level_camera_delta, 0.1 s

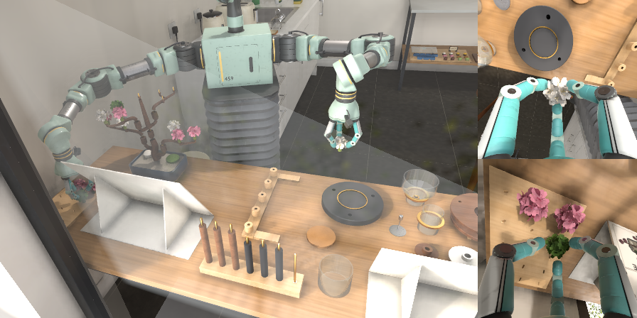R -648 771 979, 0 100 0, 87 0 -49, 44, tips 0 -31 146, 26 15 146, -26 15 146. L 281 619 957, -1 100 0, -91 -1 -42, 34, tips 0 25 146, 23 -12 146, -21 -12 146. Base. Camera 1577, -5 57 82, 100 8 0

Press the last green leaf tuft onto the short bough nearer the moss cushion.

R500519500500500500502t500500500i501500500m499500500 L500500500500500500485t501487495i484513491m511505495 B500500500
